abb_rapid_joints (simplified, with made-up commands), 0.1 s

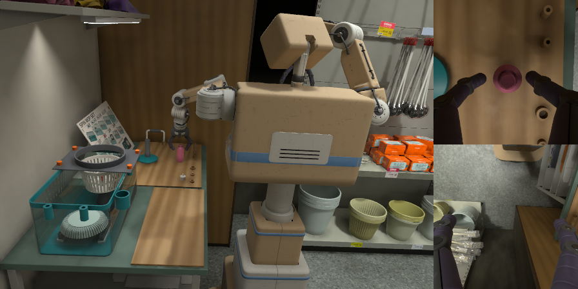R joints 155 -12 -144 65 -69 84 59, 391 -119 473, 0 0 -100, 0 100 0, 126, tips 0 -74 146, 0 74 147. L joints 94 -12 116 79 57 -12 -67, 518 401 85, 36 0 -93, 0 -100 0, 52, tips 0 35 146, 0 -34 146. Torso joints 521. Base. Camera -992 333 711, 93 -8 -37, -5 -100 7
T_ROB_R: MoveAbsJ [155.3,-12.2,-143.8,64.6,-69.0,83.6,58.6], v10, fine, tool0;
T_ROB_R: g_MoveTo 126.1;
T_ROB_R: Set_thumb [0.0,-74.4,146.1];
T_ROB_R: Set_index [0.0,73.6,146.7];
T_ROB_L: MoveAbsJ [93.7,-12.2,116.5,79.1,57.1,-12.4,-67.4], v10, fine, tool0;
T_ROB_L: g_MoveTo 51.8;
T_ROB_L: Set_thumb [0.0,34.6,145.7];
T_ROB_L: Set_index [0.0,-33.8,146.4];
Set_torso [521.0];
Set_base [0.0,0.0,0.0];

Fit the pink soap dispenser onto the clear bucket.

T_ROB_R: MoveAbsJ [155.3,-12.1,-143.8,64.7,-69.0,83.5,58.6], v10, fine, tool0;
T_ROB_L: MoveAbsJ [93.3,-12.3,116.6,79.0,56.6,-12.8,-67.2], v40, fine, tool0;
T_ROB_L: g_MoveTo 52.0;
T_ROB_L: Set_thumb [0.0,34.8,145.7];
T_ROB_L: Set_index [0.0,-33.8,146.7];
Set_base [-0.2,0.0,0.0];
